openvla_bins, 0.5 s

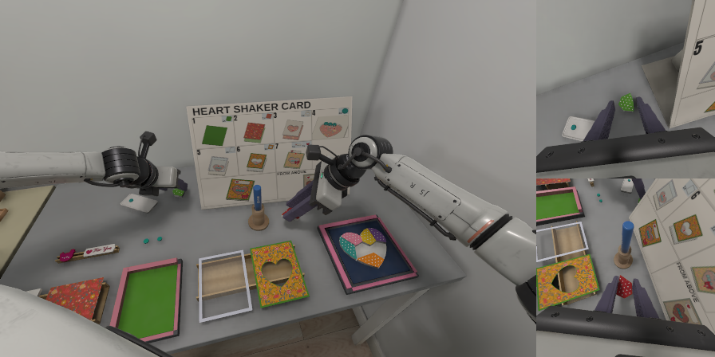R 60 84 614, -51 51 69, 26 -68 69, 32. L -288 25 712, 2 19 98, 100 2 -2, 50. Base. Head 22 44. Camera 553, 0 -72 -69

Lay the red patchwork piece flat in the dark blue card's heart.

199 148 98 128 83 84 63 128 128 128 128 128 128 100 128 128 128 128 128
